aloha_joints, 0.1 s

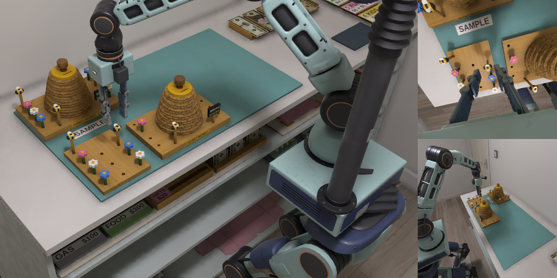R joints -26 39 16 81 -11 62 43, 492 336 136, 0 0 -100, 0 -100 0, 37. Torso joints 314. Base. Camera -430 917 1021, 52 -53 -67, -68 -73 5
[-0.449, 0.672, 0.275, 1.409, -0.191, 1.088, 0.759, 0.27, 0.314, 0.000, 0.000, 0.000]

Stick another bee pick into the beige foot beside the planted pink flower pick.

[-0.449, 0.685, 0.271, 1.421, -0.193, 1.064, 0.759, 0.27, 0.314, 0.000, 0.000, 0.000]
